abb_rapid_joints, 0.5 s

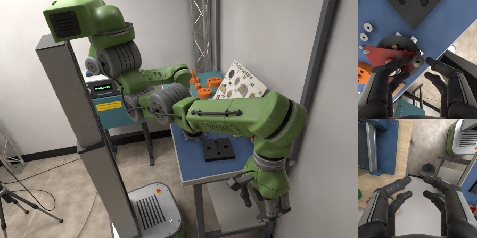R joints 71 32 66 14 122 145 -39, 262 -716 279, 0 0 -100, 0 100 0, 25, tips 18 -20 146, 18 21 146, -18 21 146, -18 -20 147. L joints -46 -34 96 38 137 125 -154, 343 -78 120, 0 0 -100, -92 -40 0, 33, tips 19 24 147, 18 -25 146, -18 -25 147, -18 24 147. Torso joints 772. Base. Camera 9 -951 759, 27 79 -56, 92 -38 -11
T_ROB_R: MoveAbsJ [70.8,31.8,66.1,13.7,121.9,145.5,-38.9], vmax, fine, tool0;
T_ROB_R: g_MoveTo 24.6;
T_ROB_R: Set_thumb [18.4,-20.1,146.2];
T_ROB_R: Set_index [18.4,20.5,146.4];
T_ROB_R: Set_middle [-18.4,20.5,146.4];
T_ROB_R: Set_ring [-18.4,-19.8,146.6];
T_ROB_L: MoveAbsJ [-46.1,-34.1,96.3,38.2,136.5,124.8,-153.9], vmax, fine, tool0;
T_ROB_L: g_MoveTo 32.8;
T_ROB_L: Set_thumb [18.5,24.2,146.9];
T_ROB_L: Set_index [18.4,-24.6,146.4];
T_ROB_L: Set_middle [-18.4,-24.5,146.5];
T_ROB_L: Set_ring [-18.4,24.5,146.7];
Set_torso [772.1];
Set_base [0.0,0.0,0.0];

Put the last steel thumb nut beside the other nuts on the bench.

T_ROB_R: MoveAbsJ [70.7,32.2,66.8,12.4,122.1,145.1,-38.6], vmax, fine, tool0;
T_ROB_R: Set_thumb [18.4,-20.3,146.3];
T_ROB_R: Set_index [18.4,20.7,146.1];
T_ROB_R: Set_middle [-18.4,20.7,146.1];
T_ROB_R: Set_ring [-18.4,-20.0,146.1];
T_ROB_L: MoveAbsJ [-46.5,-34.1,95.2,40.2,135.3,126.3,-150.5], vmax, fine, tool0;
T_ROB_L: g_MoveTo 8.5;
T_ROB_L: Set_thumb [18.5,17.2,145.8];
T_ROB_L: Set_index [18.4,-17.7,145.9];
T_ROB_L: Set_middle [-18.4,-15.6,146.6];
T_ROB_L: Set_ring [-18.4,16.5,146.7];
Set_torso [769.1];
